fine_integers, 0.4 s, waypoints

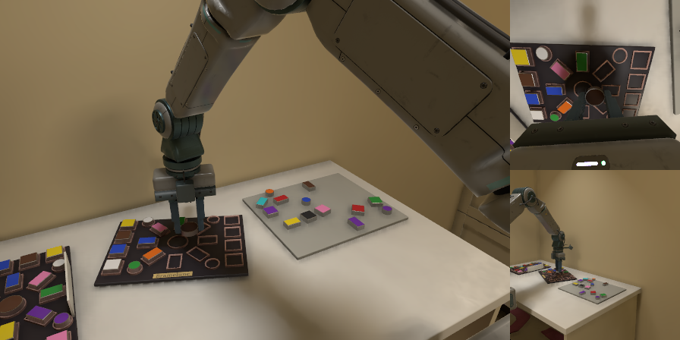R 622 170 51, -1 1 -100, -26 -97 -1, 35. Base. Camera 31 319 469, 80 -40 -45, -45 -89 -1
62221,17035,5115,-31056,4125,212,3452,0,0,0

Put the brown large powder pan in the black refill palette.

63069,19398,4489,-31016,4115,158,2906,-2,0,-1
